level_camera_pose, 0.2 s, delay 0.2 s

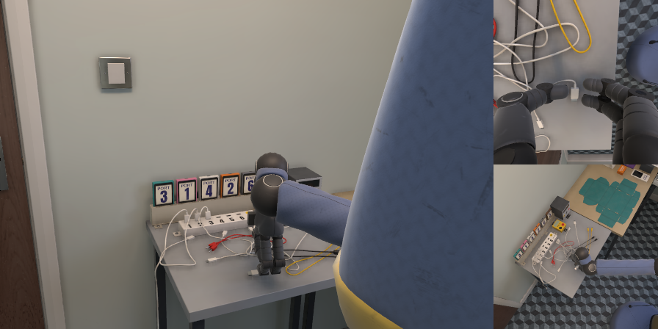R 66 574 931, -1 100 5, 23 6 -97, 21, tips 0 -23 158, 15 20 160, -15 21 160. Base. Camera 602, 1 31 95, 100 -4 0
R516643483499600505523506403021t500500500i500500500m500500500 B500500500

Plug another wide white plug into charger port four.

R516650482499600506523506403021i500499500
